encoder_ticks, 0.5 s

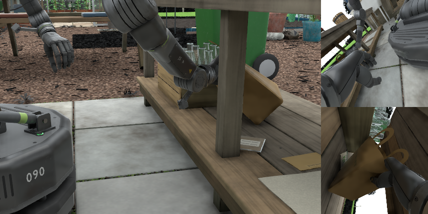R joints 36 28 -21 50 46 36 -69, 640 -462 307, 69 -65 -31, 72 59 35, 0, tips 16 42 123, 21 54 125, 4 53 124, -12 53 120, -24 51 106. L joints 107 31 -146 84 15 40 29, 428 117 329, -12 -32 -94, 32 89 -34, 44, tips 15 -17 124, 21 -76 125, 4 -76 125, -12 -77 122, -28 -78 109. Torso joints 9. Camera -448 -853 550, 81 51 -28, 53 -85 -1
2460,2372,1811,2622,2570,2455,1265,0,16,42,123,21,54,125,4,53,124,-12,53,120,-24,51,106,3266,2402,385,3005,2214,2499,2377,44,15,-17,124,21,-76,125,4,-76,125,-12,-77,122,-28,-78,109,9

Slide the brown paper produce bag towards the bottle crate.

2401,2373,1828,2697,2573,2450,1240,0,16,47,121,21,50,123,4,52,124,-12,53,120,-24,51,106,3266,2402,385,3005,2214,2499,2377,44,15,-17,124,21,-76,126,4,-76,125,-12,-77,122,-27,-78,109,9
